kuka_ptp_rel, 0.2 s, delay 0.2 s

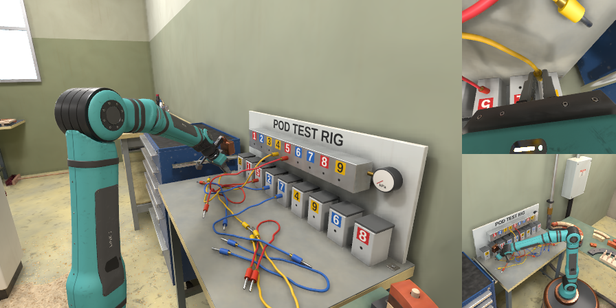R joints -24 3 110 -31 37 51, 748 228 53, 61 -7 -79, 11 99 0, 14. Camera -60 -607 479, 68 68 -28, 70 -71 -2

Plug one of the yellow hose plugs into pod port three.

PTP_REL {A1 -0.23, A2 2.22, A3 -2.46, A4 -0.44, A5 1.93, A6 2.39}
GRIP(0.1)
